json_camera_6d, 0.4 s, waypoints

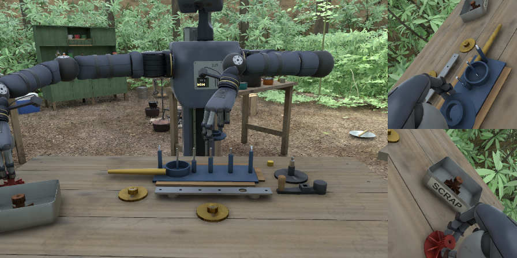R -488 115 768, 2 96 28, 43 24 -87, 15, tips 15 30 124, 24 61 126, 6 60 125, -10 40 65, -21 39 58. L 62 12 877, 1 96 28, 49 -25 84, 68, tips 15 -5 125, 24 -88 126, 6 -88 126, -10 -43 56, -22 -42 51. Base. Camera 360, -1 -96 -27
{"right": {"position": [-0.488, 0.115, 0.768], "rotation": [0.904, -0.132, 0.406, 0.427, 0.243, -0.871], "gripper": 0.015, "thumb": [0.015, 0.030, 0.124], "index": [0.024, 0.061, 0.126], "middle": [0.006, 0.060, 0.125], "ring": [-0.010, 0.040, 0.065], "little": [-0.021, 0.039, 0.058]}, "left": {"position": [0.062, 0.012, 0.877], "rotation": [-0.872, -0.129, 0.471, 0.489, -0.247, 0.837], "gripper": 0.068, "thumb": [0.015, -0.005, 0.125], "index": [0.024, -0.088, 0.126], "middle": [0.006, -0.088, 0.126], "ring": [-0.010, -0.043, 0.056], "little": [-0.022, -0.042, 0.051]}, "base": [0.000, 0.000, 0.000]}

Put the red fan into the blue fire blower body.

{"right": {"position": [-0.488, 0.111, 0.767], "rotation": [0.908, -0.124, 0.400, 0.419, 0.250, -0.873], "gripper": 0.000, "thumb": [0.019, 0.059, 0.112], "index": [0.022, 0.045, 0.120], "middle": [0.005, 0.048, 0.120], "ring": [-0.010, 0.040, 0.061], "little": [-0.020, 0.040, 0.054]}, "left": {"position": [0.062, 0.012, 0.878], "rotation": [-0.880, -0.123, 0.459, 0.475, -0.246, 0.845], "gripper": 0.054, "thumb": [0.015, -0.015, 0.125], "index": [0.023, -0.083, 0.126], "middle": [0.006, -0.085, 0.125], "ring": [-0.010, -0.044, 0.055], "little": [-0.022, -0.042, 0.051]}, "base": [0.000, 0.000, 0.000]}
